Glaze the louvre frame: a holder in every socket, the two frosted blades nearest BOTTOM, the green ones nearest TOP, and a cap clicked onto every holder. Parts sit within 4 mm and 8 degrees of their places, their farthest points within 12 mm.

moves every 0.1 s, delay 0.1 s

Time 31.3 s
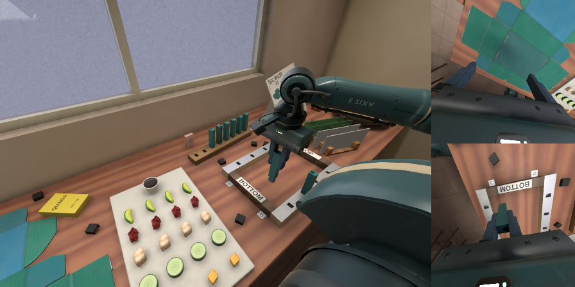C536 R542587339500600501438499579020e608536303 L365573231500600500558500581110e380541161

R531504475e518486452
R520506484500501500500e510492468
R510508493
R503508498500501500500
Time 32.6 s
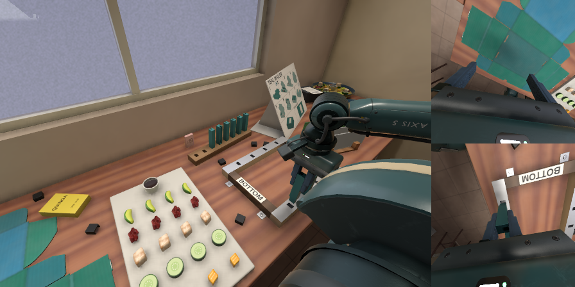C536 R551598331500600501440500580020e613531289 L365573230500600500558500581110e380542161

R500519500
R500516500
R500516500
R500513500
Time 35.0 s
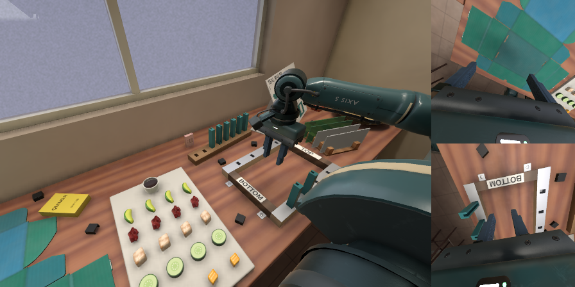C536 R536590354500600500436500577035e603541313 L365573231500600500558500581110e380541161

R469499548501497500500e459519540
R469498548501497500500e458513535
R469498549501497500500
R469499549501497500500 L500501500
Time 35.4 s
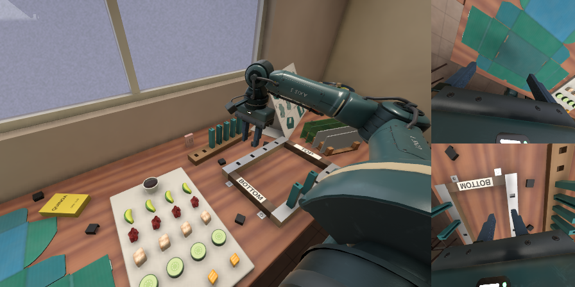C536 R523590375500600500433500574035e586549330 L365573230500600500558500581110e380541161

R469499549501497500500
R469498549501496500500
R469498549
R472500545502497500500
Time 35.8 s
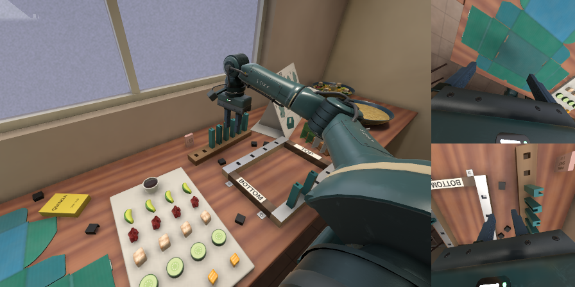C536 R509589395500600499429501571035e564552342 L365573230500600500558500581110e380542161

R475502540502497500500
R484505528
R492508516
R499508508
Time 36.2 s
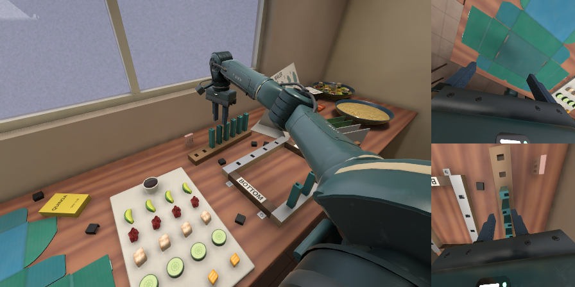C536 R500591408500600499427501569035e541548346 L365573230500600500558500581110e380542161

R500506503
hold
hold
hold
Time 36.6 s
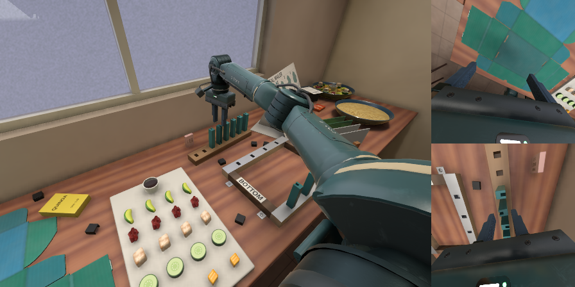C536 R500593410500600500427500569035e539548346 L365573231500600500558500581110e380542161

R500508500
R499517500500499500500
R500525500
R500529500
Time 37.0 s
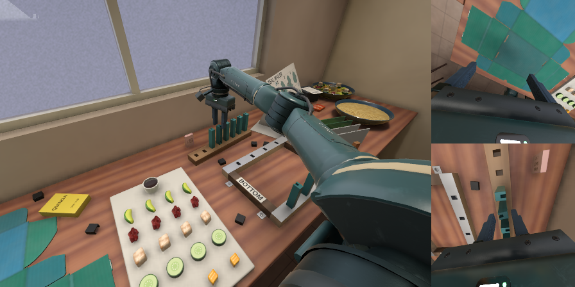C536 R500598410500600500427500568035e539550346 L365573231500600500558500581110e380542161

R500526500
R500519500
R500509500
R500503500
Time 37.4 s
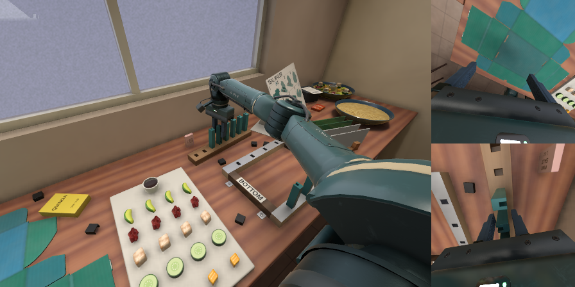C536 R500608410500600500427500568035e539554345 L365573231500600500558500581110e380542161

hold
R500500500500500500465
hold
hold
hold
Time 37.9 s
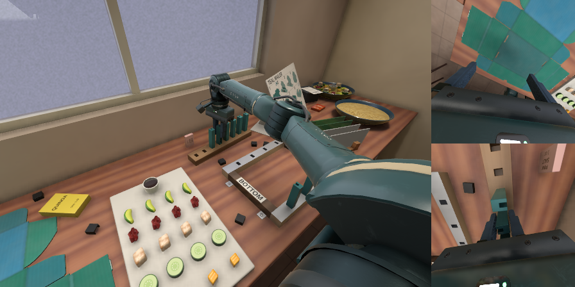C536 R500608410500600500427500568021e539555345 L365573231500600500558500581110e380542161

hold
hold
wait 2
R500491500
R500482500
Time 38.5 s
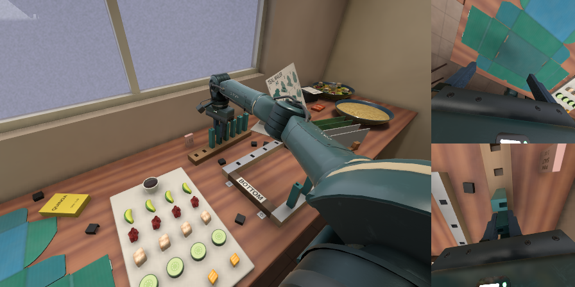C536 R500608410500600500427500568020e539555345 L365573231500600500558500581110e380542161

R500473500
R501470498
R504474491500501500500
R510481481500503500500
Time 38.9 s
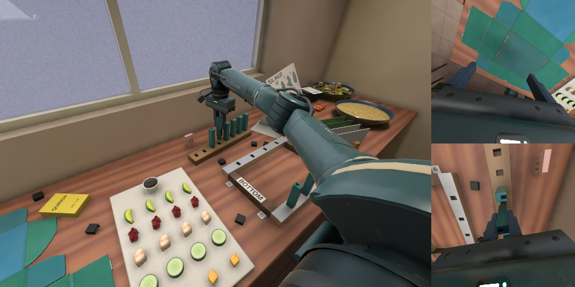C536 R500596409500600500427500568020e540550346 L365573231500600500558500581110e380542161

R518487469500505500500
R522489459500507500500
R525491454499508500500
R525492453499508500500
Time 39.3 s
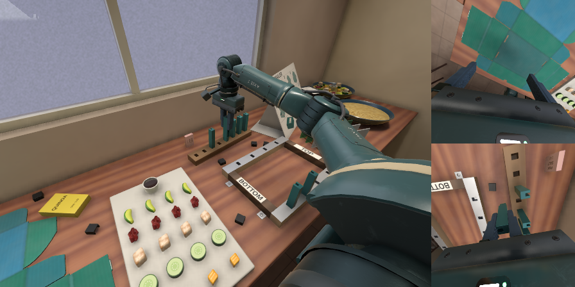C536 R507590395500600502433499574020e557551343 L365573230500600500558500581110e380542161

R523495457499507500500
R519498463499506500500
R512504476
R506508488499502500500
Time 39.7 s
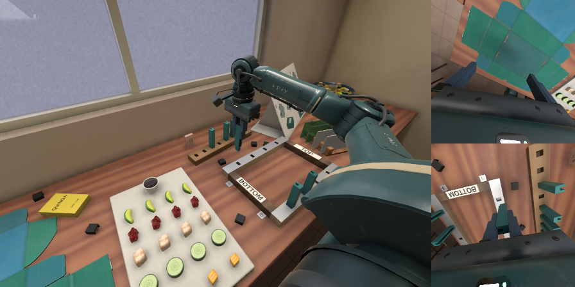C536 R516589378500600502440498580020e576551336 L365573231500600500558500581110e380542161

R502508496
R500505499
hold
hold
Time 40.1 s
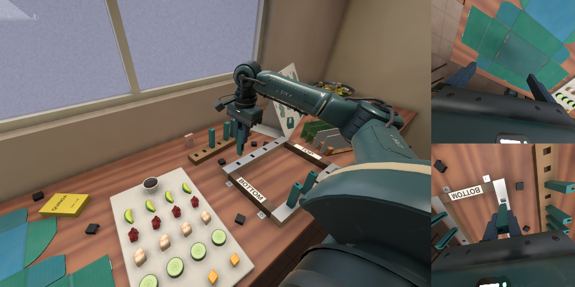C536 R517591377500600501441499581020e579552335 L365573231500600500558500581110e380542161

hold
R500510500
R499519499
R500525499
R500524500
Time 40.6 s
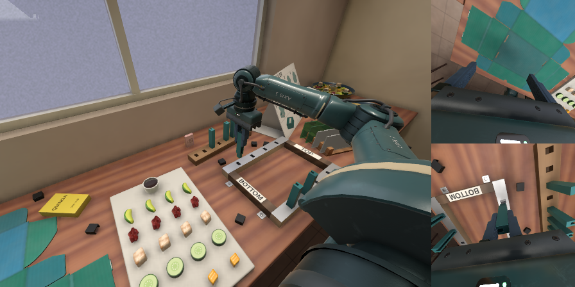C536 R517595377500600501441499581020e579553334 L365573231500600500558500581110e380542161

R500522500
R500519500
R500516500
R500516500
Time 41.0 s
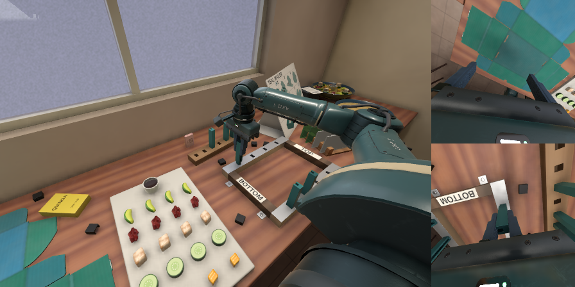C536 R517605377500600501441499581020e580555334 L365573231500600500558500581110e380542161

R500515500
R500512500499500500500
hold
hold
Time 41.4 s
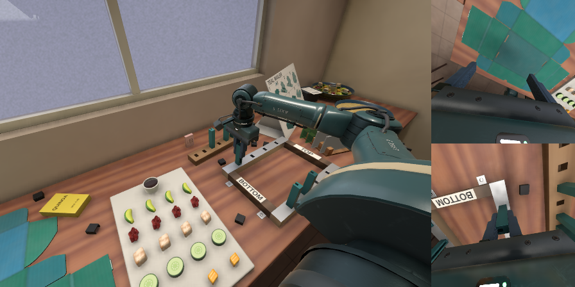C536 R517607377499600501441499581020e580555334 L365574231500600500558500581110e380542161

R500506500499500500515
R500503500
R500501500
R500496500
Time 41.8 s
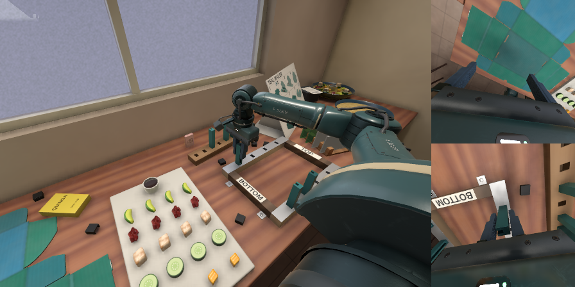C536 R517608376500600500441500581034e580555333 L365573230500600500558500581110e380541161

R500496500
R500496500
R500490500
R500482500
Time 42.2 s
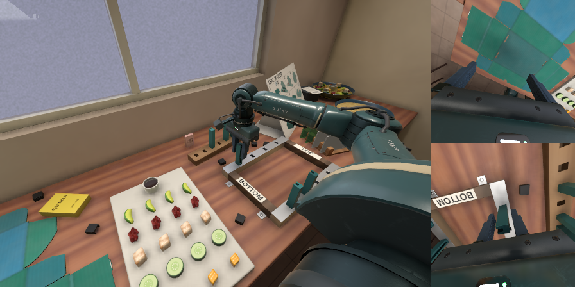C536 R517606376499600500441500581035e580555333 L365573231500600500558500581110e380542161

R499473500
R498468501500499500500
R492473508
R485482517500498500500
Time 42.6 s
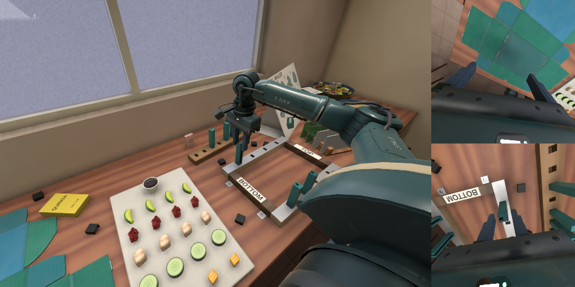C536 R517596377499600500440499580035e579553334 L365573231500600500558500581110e380542161

R475491526500497500500
R468494533500497500500
R464496537500497499500
R464497538501497500500
